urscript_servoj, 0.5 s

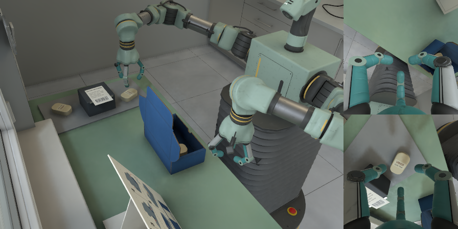R joints 111 61 -103 91 -119 117 57, 493 -412 104, 0 0 -100, -40 92 0, 70, tips 0 -43 146, 37 21 146, -37 21 146. L joints 116 43 -97 106 -103 112 5, 453 191 169, 0 -7 -100, 92 -38 3, 37, tips 0 27 133, 23 -13 133, -23 -13 132. Torso joints 180. Base. Camera 955 639 839, -43 -65 -63, -85 52 4
servoj([1.9353, 1.0606, -1.7954, 1.5830, -2.0791, 2.0400, 0.9913]) # right
rq_move(130) # right
set_thumb([0.000, -0.043, 0.146]) # right
set_index([0.037, 0.021, 0.146]) # right
set_middle([-0.037, 0.021, 0.146]) # right
servoj([2.0303, 0.7459, -1.6903, 1.8569, -1.7991, 1.9493, 0.0820]) # left
rq_move(188) # left
set_thumb([0.000, 0.027, 0.133]) # left
set_index([0.023, -0.013, 0.133]) # left
set_middle([-0.023, -0.013, 0.132]) # left
set_torso([0.180])
set_base([0.000, 0.000, 0.0000])

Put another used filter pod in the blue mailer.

servoj([1.7720, 1.0775, -1.7617, 1.6318, -2.0779, 1.8793, 1.0997]) # right
rq_move(103) # right
set_thumb([0.000, -0.050, 0.147]) # right
set_index([0.044, 0.025, 0.147]) # right
set_middle([-0.043, 0.025, 0.147]) # right
set_index([0.024, -0.013, 0.133]) # left
set_middle([-0.023, -0.014, 0.133]) # left
